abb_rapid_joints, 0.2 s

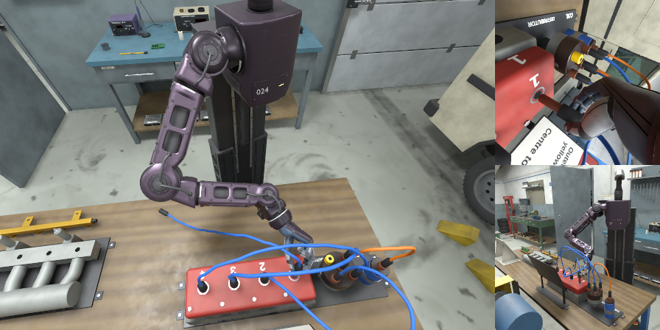R joints 34 45 -77 110 -24 -55 6, 505 -140 186, 77 -48 -42, 46 87 -15, 16, tips 13 23 105, 20 53 104, 6 50 105, -9 36 47, -18 35 43. Torso joints 898. Base. Camera 585 -334 803, -56 31 -77, 49 87 -1
MoveAbsJ [33.9,44.9,-76.7,110.1,-23.6,-54.6,5.9], vmax, fine, tool0;
g_MoveTo 16.0;
Set_thumb [12.6,23.0,104.5];
Set_index [19.6,52.9,104.4];
Set_middle [6.2,50.3,104.8];
Set_ring [-8.6,35.7,46.8];
Set_little [-18.2,35.1,42.9];
Set_torso [897.7];
Set_base [0.0,0.0,0.0];

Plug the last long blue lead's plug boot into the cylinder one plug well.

MoveAbsJ [33.7,44.8,-76.4,109.0,-23.5,-53.3,6.6], vmax, fine, tool0;
g_MoveTo 0.6;
Set_thumb [11.3,42.4,98.1];
Set_index [18.6,45.2,101.8];
Set_middle [5.1,40.5,100.5];
Set_ring [-8.9,35.1,47.4];
Set_little [-17.9,35.1,42.8];
